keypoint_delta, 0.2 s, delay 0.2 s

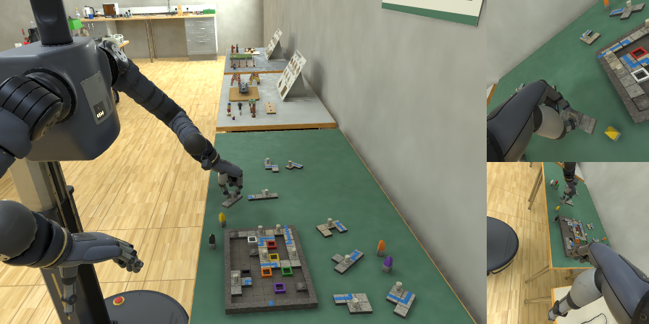R -265 461 449, 1 100 0, 52 0 86, 96, tips 15 -12 123, 21 106 124, 4 106 125, -13 107 122, -28 104 102. L -59 641 1013, 0 100 0, -97 0 -23, 2, tips 15 -34 124, 17 -58 126, 7 -44 66, -10 -41 58, -21 -40 53. Base. Camera 732, -2 46 89, 100 3 0

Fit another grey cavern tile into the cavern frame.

R500500500t500500500i500500500m500500500r500500500l500500500 L502490444506501511496501489t503484494i502517494m500499497r500499498l500499498
